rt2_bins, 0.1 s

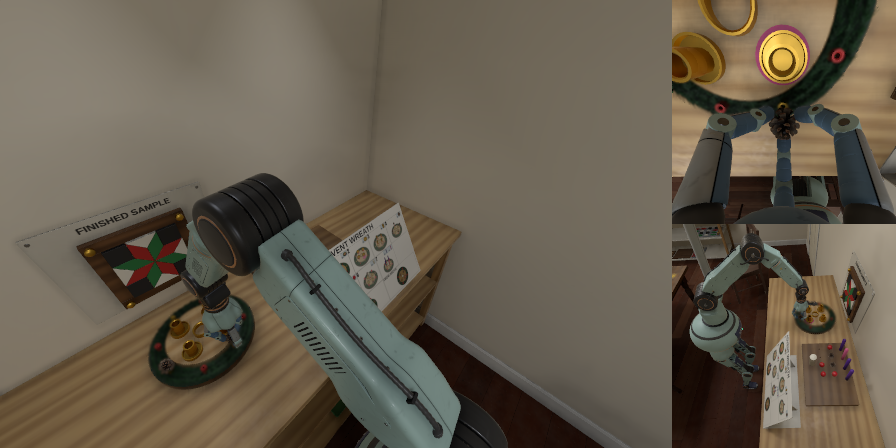R 521 79 85, 1 0 -100, -50 -87 0, 30, tips 0 -22 147, 19 11 145, -22 12 146. Base. Camera 30 148 782, 56 -57 -60, -71 -70 0

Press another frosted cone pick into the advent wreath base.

0 129 129 127 128 128 128 230 128 128 128 128 128 128 128 128 128 128 128 128
